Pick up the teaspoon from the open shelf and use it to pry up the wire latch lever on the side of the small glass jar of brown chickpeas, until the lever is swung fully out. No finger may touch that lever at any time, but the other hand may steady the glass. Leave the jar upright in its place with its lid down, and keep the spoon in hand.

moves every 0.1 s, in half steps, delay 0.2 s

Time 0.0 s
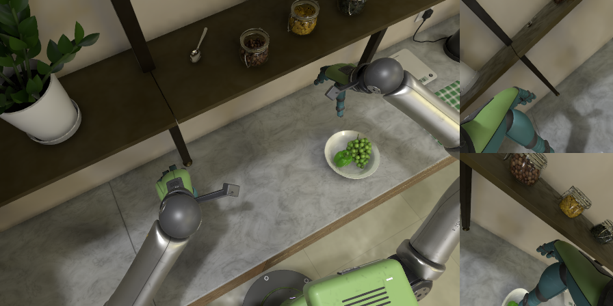C565 R560683378500600499462501593096t515488623i521606624m504606625r487607622l472604602e637671319 L467683309501600500537499407096t515512623i521394624m504394625r487393622l472396602e433679227

hold
Lt507496501i500497499m500499500
Lt537473501i501491496m500491499r500496499
Lt557443487i503475486m500478495r499487495l497496497
Lt549419466i505470479m500462483r497472485l494491493
Lt509414453i504473478m500465479r496470480l490484486
Lt485440464l491484485
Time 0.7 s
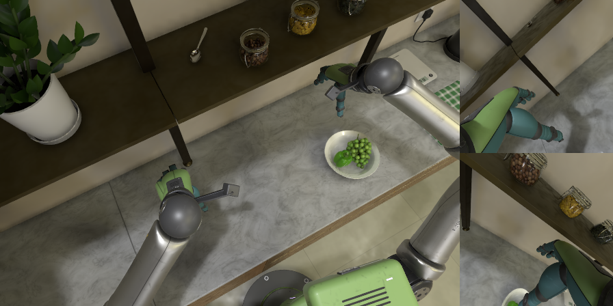C565 R560683378500600499462501593096t515488623i521606624m504606625r487607622l472604602e637671319 L467683309501600500537499407081t565473619i523378616m504377622r487384618l471394602e433679227

Li501495495r498491492l495493492
Lt489491495i499500500m501500500l498498497
Lt496506506i493523517m500522516r500511509l499501501
Lt493521512i490557526m500576517r502551521l502523512
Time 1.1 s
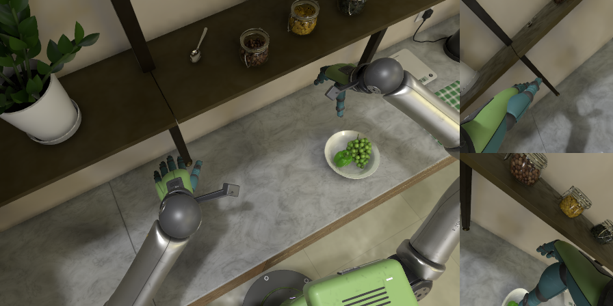C565 R560683378500600499462501593096t515488623i521606624m504606625r487607622l472604602e637671319 L467682309501600500537499407030t561400576i526361603m504348603r483357600l462381591e433679227

Lt483535511i494577518m501600481r505590499l510562506
Lt471543500i498560505m502576453r506584459l515574476
Lt471537493i501531498m502530456r505546447l511550456
Lt482522495i500509498m501505481r502511466l507516467
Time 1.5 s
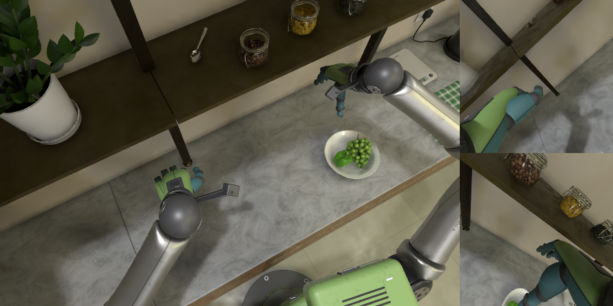C565 R560683378500600499462501593096t515488623i521606624m504606625r487607622l472604602e637671319 L467683309501600500537499407000t550418588i516416629m504426619r485414620l466412605e433679227

Lt492509497i500504499l503501488
Li500504499l501500495
R501500496 L500496500502500501500t498502498i500504499l500499496
R505498489 L501488498506500502500
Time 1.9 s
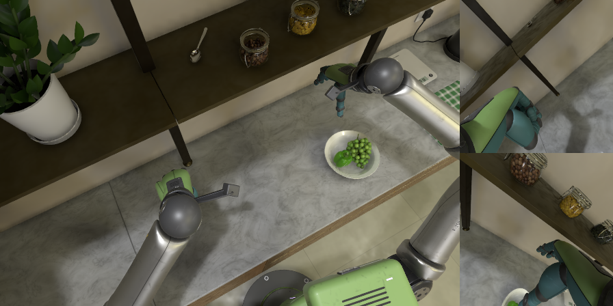C565 R560683378500600499462501593096t515488623i521606624m504606625r487607622l472604602e637671319 L467683309501600500537499407000t523454582i517448626m506456575r490460567l478462563e433679227

R510488480502498501500 L501474498511498505500
R515476471505496504500 L503458497516498509500
R514456475510492509500 L504442495522498511500
R508434486517488513500 L504432495528496512500
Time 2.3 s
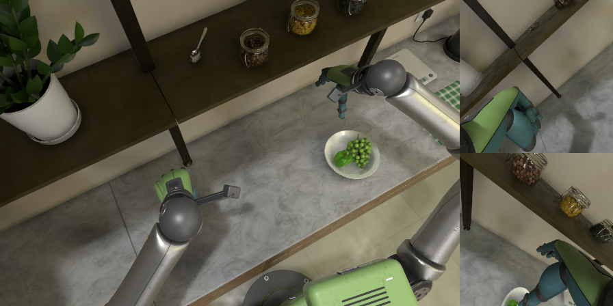C565 R562681375500600501461499592096t515488623i521606624m504606625r487607622l472604602e640671317 L466678309498600505538506408000t522456581i517451625m506456575r490460566l477461559e434678226

R504422493522484517500 L501428496530496513500
R503420497524484518500 L504426495530496513500
R505420497522484517500 L504428495530496513500e509490497
R503420497522482517500 L504428495530496513500e506492502
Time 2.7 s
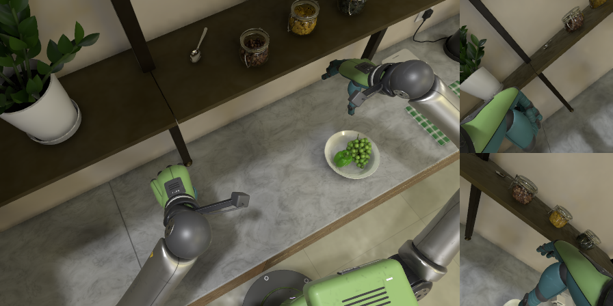C565 R563669373490599511454485588096t515488623i521606624m504606625r487607622l472604602e643672315 L466665309490597523539525411000t521456581i517452625m506456575r490460566l477461559e436676224

R499420498524482518500 L501430502530496513500e507494512
R494422498524484518500 L504432514530496513500e510490516
R467438499517488513500 L506450542524496511500
R430460498510492509500 L509474574513498506500
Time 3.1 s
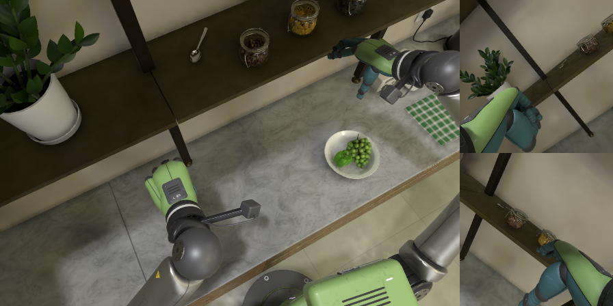C565 R563648373473592528446462575096t515488623i521606624m504606625r487607622l472604602e645671314 L467647310478586545538551422000t521456581i517452625m506456575r490460566l477461559e439673226

R406482501505496504500 L511496597
R399494503 L511504603502500501500
R398496501 L513506602e530486559
R397500503 L513506598
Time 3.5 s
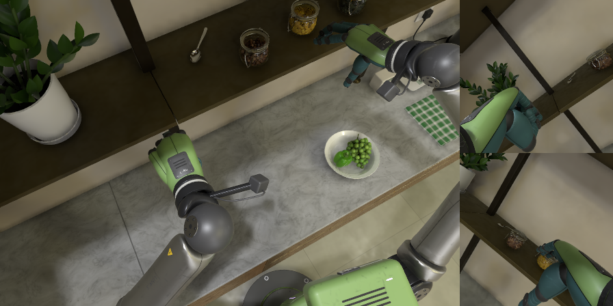C565 R550640373467589532445454569096t515488623i521606624m504606625r487607622l472604602e636668315 L468641324474581552537558427000t521456581i517452625m506456575r490460566l477461559e443670234

R406502516 L513506598
R417506534 L513506602
R437508544e434500510 L511504602e545496566
R454510543 L512504600e551496565
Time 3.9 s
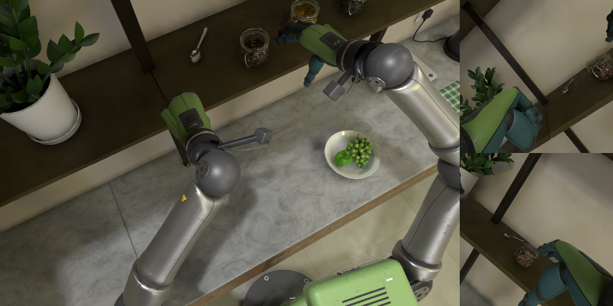C565 R525640375467589532445454569096t515488623i521606624m504606625r487607622l472604602e613664318 L472643349474581552536558427000t521456581i517452625m506456575r490460566l477461559e452668252

R471508533 L513504598e557502569
R482504524 L511506602e562508573
R492502512 L505510595e561514568
L495514586e556520563
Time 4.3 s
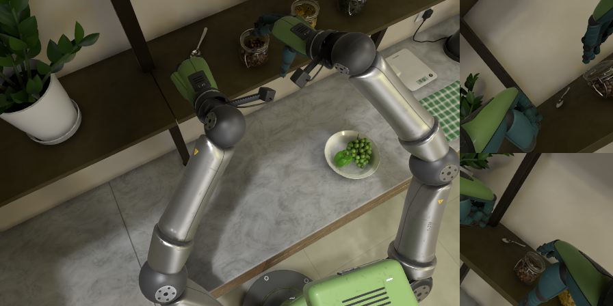C565 R516642384467589532445454569096t515488623i521606624m504606625r487607622l472604602e603665320 L474644371474581552536558427000t521456581i517452625m506456575r490460566l477461559e465668268

L485518573e543522552
L479520556
L480516538
L487510523
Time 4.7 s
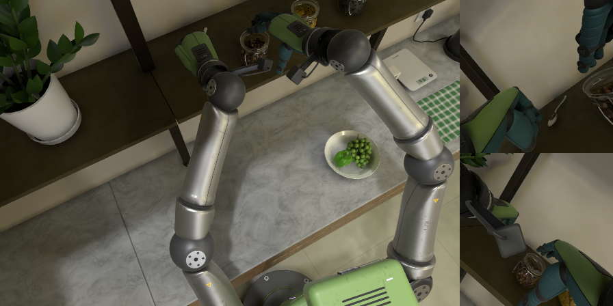C565 R515642385467588533445454569096t515488623i521606624m504606625r487607622l472604602e603665320 L472647389474581552536558427000t521456581i517452625m506456575r490460566l477461559e475672280

L494506513
hold
hold
hold
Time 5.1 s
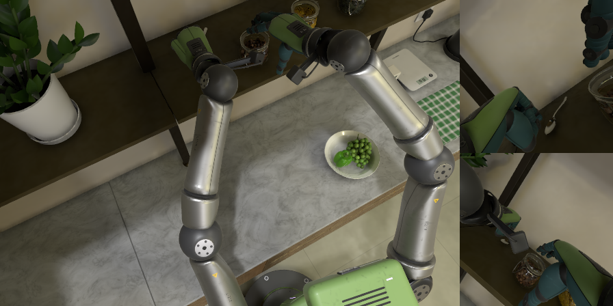C565 R515642384467588533445454569096t515488623i521606624m504606625r487607622l472604602e603665320 L470649394474581553536559428000t521456581i517452625m506456575r490460566l477461559e477674282

hold
L501504502
L501510504
L500520506
L502526507
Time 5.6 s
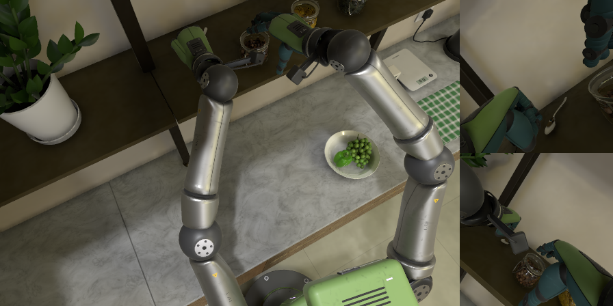C565 R515642384467588533445454569096t515488623i521606624m504606625r487607622l472604602e603665320 L470650394473581553536559428000t521456581i517452625m506456575r490460566l477461559e476674282

L501522504
L502516501
L500508500
hold
